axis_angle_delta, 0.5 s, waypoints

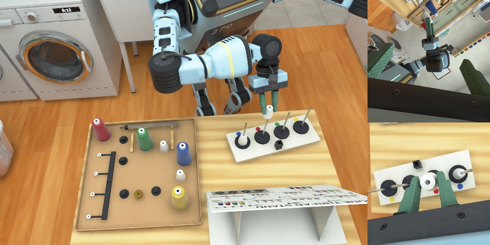R 528 -115 191, 49 -11 -87, -21 -98 1, 27. L 617 184 317, -27 -89 -38, 50 -46 73, 110. Base. Camera 954 -587 1008, -52 20 -83, 44 89 -6

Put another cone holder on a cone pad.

right position: 0.5 -0.1 -6.5; rotation: 0.04 -0.98 0.20 0.2; gripper: 0.0
left position: -0.1 0.0 0.0
base: 0.0 0.0 0.0
